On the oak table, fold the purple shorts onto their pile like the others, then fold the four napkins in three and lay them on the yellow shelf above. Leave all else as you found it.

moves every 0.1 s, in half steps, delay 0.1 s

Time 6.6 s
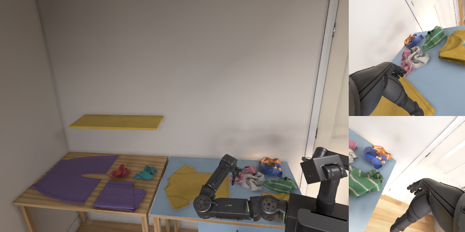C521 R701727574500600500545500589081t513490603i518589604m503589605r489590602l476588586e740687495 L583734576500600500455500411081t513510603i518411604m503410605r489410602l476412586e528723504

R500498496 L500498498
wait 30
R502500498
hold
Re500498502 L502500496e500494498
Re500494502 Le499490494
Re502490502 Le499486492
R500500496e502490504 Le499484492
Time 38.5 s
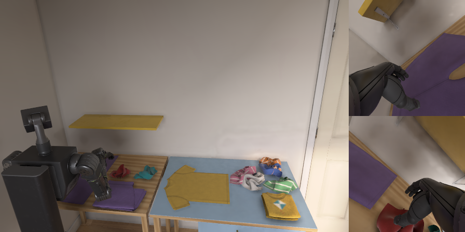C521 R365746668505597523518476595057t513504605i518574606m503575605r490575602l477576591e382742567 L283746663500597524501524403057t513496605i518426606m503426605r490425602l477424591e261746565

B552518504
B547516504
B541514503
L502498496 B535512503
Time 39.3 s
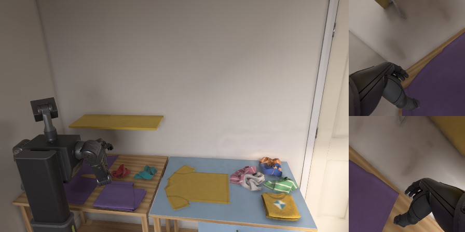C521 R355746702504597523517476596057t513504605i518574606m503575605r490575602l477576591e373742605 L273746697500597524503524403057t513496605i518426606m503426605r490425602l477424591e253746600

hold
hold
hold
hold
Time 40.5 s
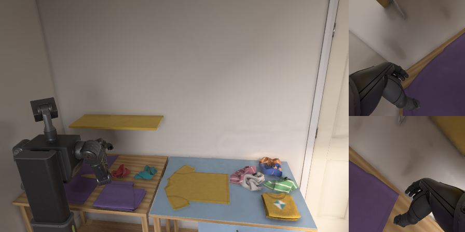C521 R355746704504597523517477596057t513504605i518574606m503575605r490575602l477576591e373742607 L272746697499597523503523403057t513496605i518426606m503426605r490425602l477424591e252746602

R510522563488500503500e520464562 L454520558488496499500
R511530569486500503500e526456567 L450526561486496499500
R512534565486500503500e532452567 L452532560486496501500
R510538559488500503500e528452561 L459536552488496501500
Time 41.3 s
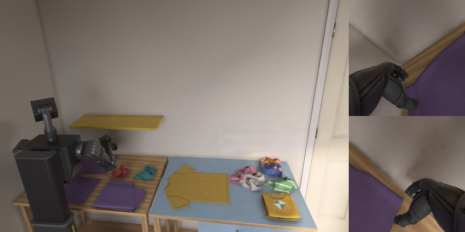C521 R358757723502600508517492598057t513504605i518574606m503575605r490575602l477576591e379728626 L258757715499600509507509401057t513496605i518426606m503426605r490425602l477424591e249740618

R505560527492500503500 L485562525490498499500
R504556517494500503500 L492558519492498501500
R501544510496500502500 L495546512494500501500
R502526504 L500528504
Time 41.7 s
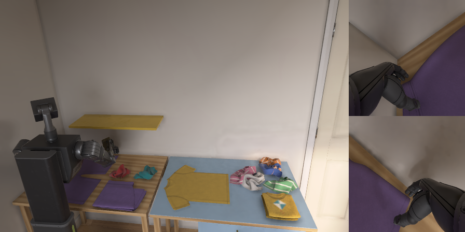C521 R359768729500600501517499599057t513504605i518574606m503575605r490575602l477576591e376723632 L255767720500600501509501400057t513496605i518426606m503426605r490425602l477424591e250738622

Re499488510
R500500498500500500500
hold
hold
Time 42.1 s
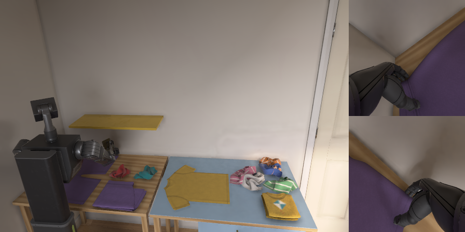C521 R358771730500600500517500599057t513504605i518574606m503575605r490575602l477576591e375721633 L255771721500600500509500400057t513496605i518426606m503426605r490425602l477424591e251737623

hold
R502502498 L500500498
R502504496 L500504498
R500506496 L500506498
R500506496 L502506498
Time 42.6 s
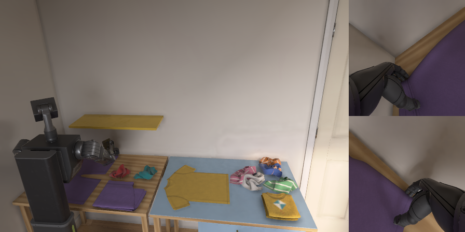C521 R359772730500600500517500599057t513504605i518574606m503575605r490575602l477576591e375720634 L255772721500600500509500400057t513496605i518426606m503426605r490425602l477424591e251737623

R500506498 L502506498
R502506498 L502506498
R502506498 L500506498
R500506496 L500506498t500496500i500502500m500501500r500505500l500504501
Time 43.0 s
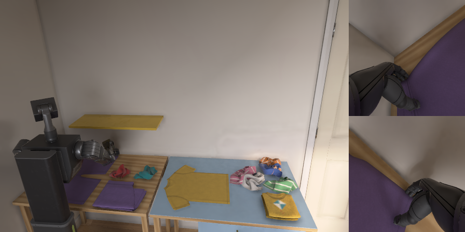C521 R359773730500600500517500599057t513504605i518574606m503575605r490575602l477576591e375720634 L255773721500600500509500400057t513496605i518426606m503426605r490425602l477424591e251738623

R500506496t500504500i500498500m500499500r500496500l500496500 L500506498t500489500i500505500m500503500l500505501
R500506496t500511500i500495500m500497500r500495500l500495500 L502506498t501483499i500509500m500505500r500505500l500505500
Rt501517499i500491500m500494500r500495500l500496500 Lt500487499i500506500r500503500l500503500
Rt500513499i500493500r500496500l500497500 Lt500492499i500505500m500505500r500506500l500505500
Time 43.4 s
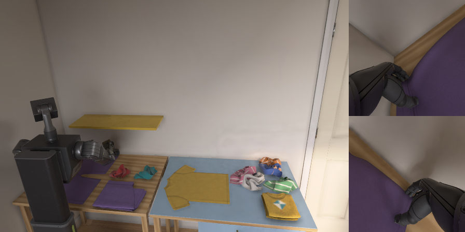C521 R359774729500600500517500599051t513509605i518571606m503573605r490571602l477572592e374720634 L255773721500600500509500400044t513487605i518432606m503429605r490431602l477430592e251737623

Rt500508499i500495500m500495500r500494500l500494500 L500506500i500504499m500506500r500508500l500507500
Ri500495499m500494499r500492500l500492500 Lr500507500l500507500
R502506498t499502500m500495500r500493500l500493500 Lt499499500m500504500r500505500l500505500
Rt499501500r500495500l500495500 Li500501500r500504500l500503500
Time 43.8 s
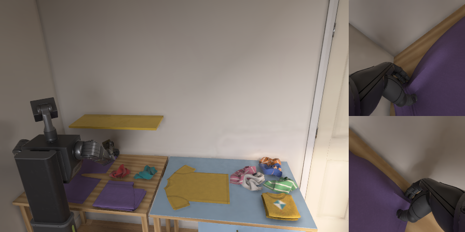C521 R358774729500600500517500599036t514517604i518565605m503567605r490564602l477565592e374720634 L255774721500600500509500400036t513484604i518436605m504435605r490438602l477436592e251737623

Rt499500500i500499500m500498500r500496500l500497500 Lt499500500
Rl500498500 Lr500502500l500502500
Rm500499500 Lm500501500
Rt499503500i500498500m500498500l500499500 Lt499497500i500502500m500502500r500501500
Rt500515497i500492499m500495499r500499500 Lt500485497i500508499m500505499
Rt502529491i500485497m500492498l500499500 Lt502471491i500515497m500508498r500501500
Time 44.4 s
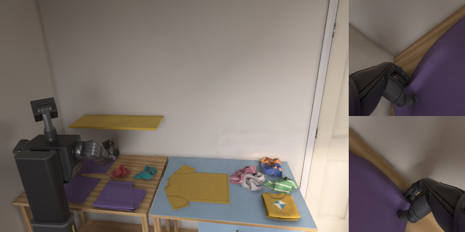C521 R358774730500600500517500599033t514516604i518562605m504563605r490558602l477560592e374720634 L255774721500600500509500400035t513484604i518437605m504437605r490441602l477440592e251737623

Rt503536484i499481494m500489497r500498500l500498500 Lt504464484i499520494m500511497r500502500l500502500
Rt502527487i499484495m500490498r500496500l500495500 L500504498t503473487i499517495m500510498r500504500l500504500
R502502496t502518491i500486496m500492499r500495500l500494500 Lt502482491i500514495m500509498r500505500l500506500
R502504496i500485495m500492499r500495500l500495500 L500504496t502482491i500516495m500508499r500505500l500505500
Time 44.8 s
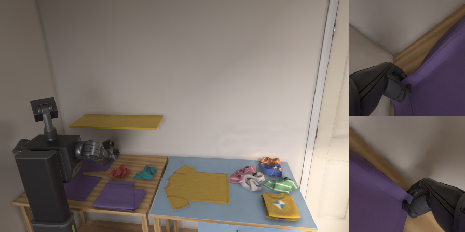C521 R359774730500600500517500599001t515539598i517551603m504554603r490556602l477558592e374720634 L255774721500600500509500400002t515462598i517448603m504446603r490444602l477442592e251738623

Rt502519489i500483494m500492498r500495500l500495500 Lt502481490i500517494m500509498r500505500l500505500
Rt502521488i499481493m501491497r500495500l500496500 Lt502480488i499518493r500504500l500504500
R500508498m501491497l500496500 Lt502479488i499519493m501510497r500504500l500504500
Rt501522487r500497500
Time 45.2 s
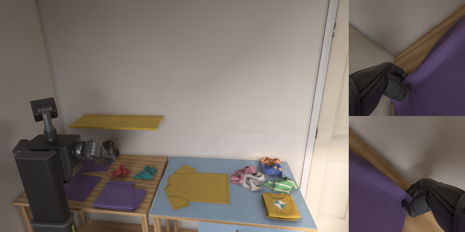C521 R359774730500600501517499599000t516539600i519551604m503550604r490550602l477551592e374720634 L255774721500600501509501400000t515461599i518448604m503449604r490450602l477448592e251738623

R500508496t501523486i496481492m500490496l500498500 L500508500t502478487i498520492r500503500l500502500
R500506496t501524486r500498500 Lt501476486m500511496r500503500l500502500
Ri495481492m500489496r500498500l500498500
Rr500498500 L500508498i497521491r500503499l500502499
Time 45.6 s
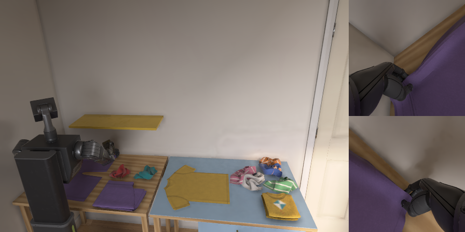C521 R359774730500600501517499599000t516538600i523550605m504550604r490547603l476548592e374720634 L255774721500600501509501400000t517462600i520449605m504450605r490452603l477451592e251738623

Rt503523486i493482492r500498499 L500506498t501475485m500511495
R502508498t504524485i496479491m500489495r500498499l501499500
Li501522490r500502500l500501500
Rm499488495r500498500l500498500
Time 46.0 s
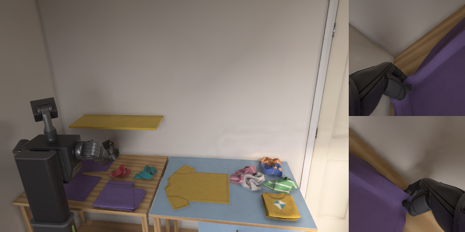C521 R359774730500600501517499599000t514540600i522549605m505549605r490545602l477546592e374720634 L255774721500600501509501400000t515461601i514449605m503452605r490455602l477454591e251738623

R502506496i497478490 Li501523490
Rt505525485 Lt501475484m500511495l500501500
Rr500499500
Rt506526484i499477489r500499500
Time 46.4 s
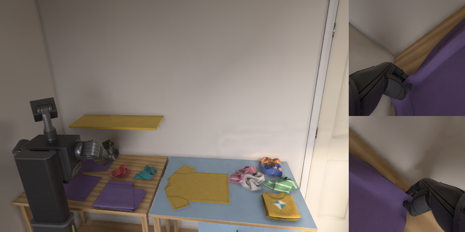C521 R358774730500600501517499599000t512540600i518550606m502548605r490543602l477544592e374720634 L255774721500600501509501400000t517461601i518449606m503452605r489456602l477455591e251738623

R502508498m503488495l500499500 Lt502474484r500501500
Rr500499500 L500506498l500501500
Li499523490
L500506498i499524489m502510495r500501500
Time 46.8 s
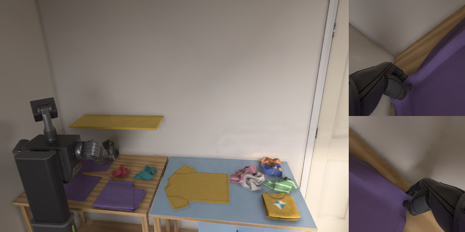C521 R358774730500600501517499599000t512540601i518550606m504548606r489543602l476543592e374720634 L255774721500600501509501400000t516461601i517449606m502453605r489457603l476455591e251738623

R502506496m500488494 Lt502474483
Lr500502499
Lm502511495
hold
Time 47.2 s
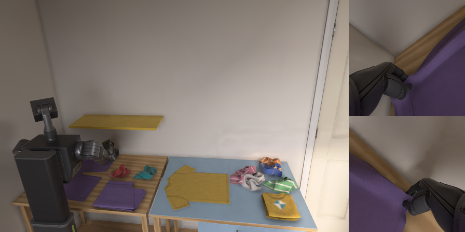C521 R358774730500600501517499599000t512540601i518550606m503548606r489542602l476543592e374720634 L255773721500600501509501400000t517461601i518449606m502453605r489457602l476456591e251738623

hold
Lt501473483
R502502496 L500504498
R503492492500500500500 L500498496500500500500
R501476488504500500500r500499500 L500492496502502500500
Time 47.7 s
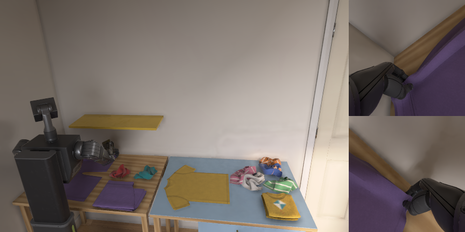C521 R358774729500600500517499599000t512540601i518550606m503548606r489542602l476543592e374720634 L255773721500600501509501400000t517461601i518449606m504453605r489458602l476456591e251738623

R500458482506500499500 L501482494506502501500
R500446476508500499500 L501474492508504501500l500501500
R499440472508500499500m501487494 L501470488508504501500
R499442470508500499500 L499472488508504501500i498525489
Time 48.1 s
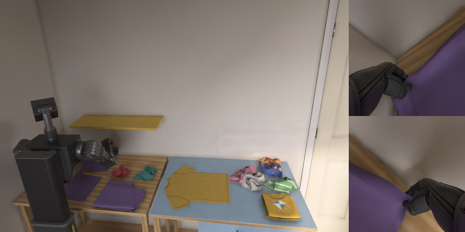C521 R358767727501600504517496598000t512540601i518551606m503548606r489541603l476543592e377724630 L255771720500600504507504400000t517461601i518449606m504453605r489458602l476457591e250738621

R499446472508500499500i499476489e532512483 L499476488506504499500
R497450470508500499500t506526483e541506488 L499476490508504499500
R497452468510500499500i499475489e547502489 L499476490508504499500r500501500
R495454465510500499500l500499500e547500489 L499478488510502501500m500511494
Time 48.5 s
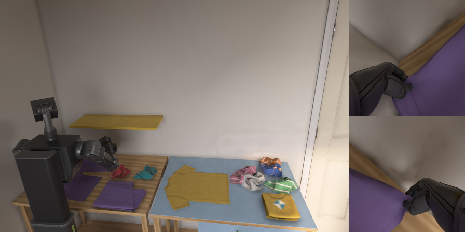C521 R358757722502600510517490598000t512540601i517551606m502548606r489541602l476543592e382728626 L255766719500600508505508400000t517461601i517449606m504453605r489458602l476457591e248739619

R496454461510500499500t506527483r500499500e544500486 L499478486510502501500i499525488
R496456459510500499500i498475488 L500478484510504501500
R494458459512500499500m502487493 L498478482512504499500t501472482
R494458457512500497500l501499500 L498480482512504499500
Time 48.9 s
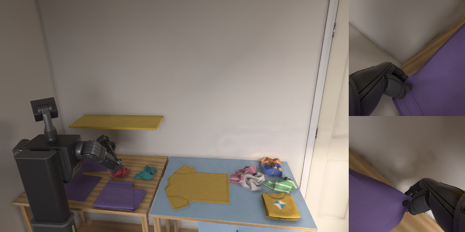C521 R357749716503599517517483597000t512540601i519550606m502548606r489541603l476542592e390728623 L255763717500599514503514401000t517461601i517449606m504453605r489459602l476457591e247740615

R493460453512500497500r500499500 L496482480512504499500
R493460451512500497500m501486493 L496482478512504501500
R485458452512498499500t505527482e464540460 L498482478512502501500
R489462449512498499500e417560442 L498482476512502499500
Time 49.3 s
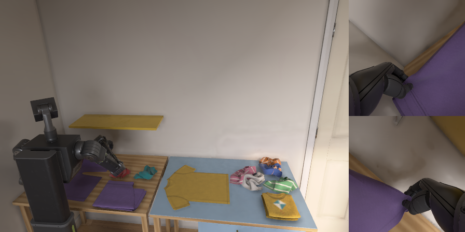C521 R356743709504597523517476596000t513540601i520550606m505548606r489540603l477541592e393731619 L254760714500598521501521402000t517461601i517449606m504453605r489459602l476457591e245741610

R491466447510500497500e400562434 L496482476512504499500
R496470443511502495500e412548435 L495484473512504499500
R496470441513502495500e431534441 L497484472512504501500
R495474445512502497500e451526447 L498486476510502501500
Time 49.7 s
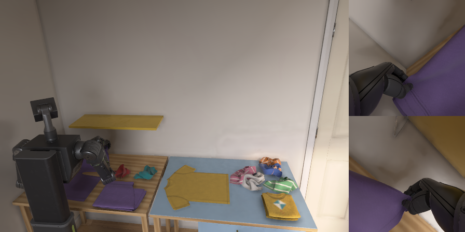C521 R353736699505595531516469594000t514540601i520550606m507548606r489540603l477541592e380741608 L253756710501596529499529404000t517461601i517449606m504453605r489459602l476457591e243743604

R497478453e466518458 L498490480508502501500i499526488
R497486468506502499500e478510474 L497494486
L499496492
L500498496502500500500m500512494l501501500
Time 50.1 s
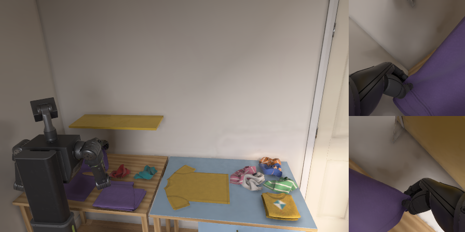C521 R352732692506593536516463592000t514540601i521550606m507548606r489540603l477541592e373745600 L253755707501594533497533406000t517461601i517449607m504453605r489459602l476457591e242743600

hold
Lr500501500
hold
Lt501472482
hold
R504498496
Li499527488r500501500l500501500
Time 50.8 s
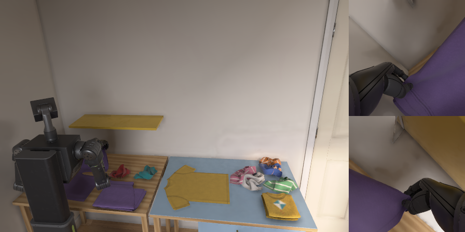C521 R352733692506593536516463591000t514540601i521550606m507548606r489540603l477541592e372745599 L253755707501594534497534406000t517460602i517448607m501455605r489460602l477458591e242743599

hold
R502498496
Lt501472481i499528487m503511495
hold
B499500500
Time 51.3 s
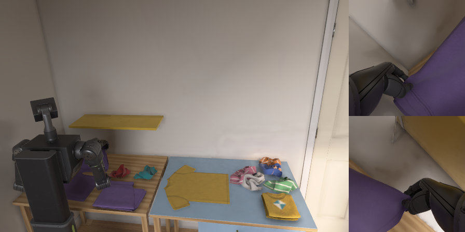C521 R353732692506593536516463592000t514540601i521550606m507548606r489540603l477541592e372745599 L253755707501594534497534406000t517461602i517448607m501456605r489460602l477459591e242743599

Lt501471481r500501500 B492500500
Ll500501500 B478501500
B463502500
L499492486 B452502500
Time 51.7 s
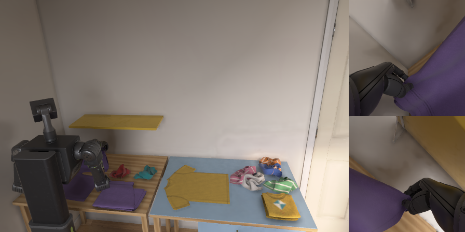C521 R352733687506593536516464592000t514540601i521550606m507548606r489540603l477541592e372745595 L252756702501594533497533406000t518460602i518448607m501456605r489461602l477460591e241743595

B445502500
B443502501
B447502501
B456502500
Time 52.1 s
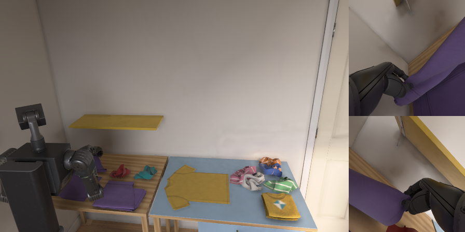C521 R348732662506593537516463591000t514540601i521550606m507548606r489540603l477541592e368745573 L248755676501594534498534406000t518460602i518448607m501456605r489461602l477460591e237743572

B468501500
B483500500
hold
hold
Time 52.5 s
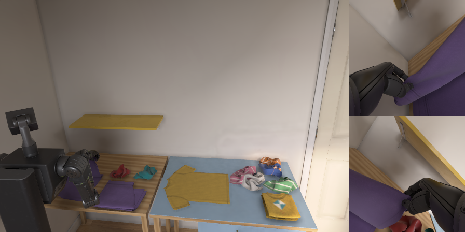C521 R346732650506593537516463591000t514540601i521550606m507548606r489540603l477541592e366745559 L246754665501594534498534406000t518460602i518448607m501456605r489461602l477460591e235743558

hold
hold
hold
hold
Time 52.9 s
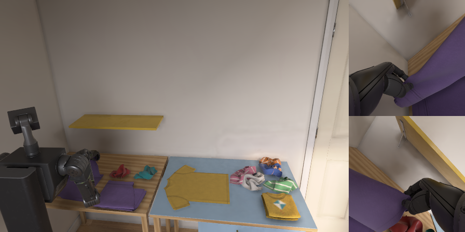C521 R346733652506593536516463592000t514540601i521550606m507548606r489540603l477541592e366745559 L246755666501594533498533406000t518460602i518448607m501456605r489461602l477460591e235743558

hold
hold
hold
hold
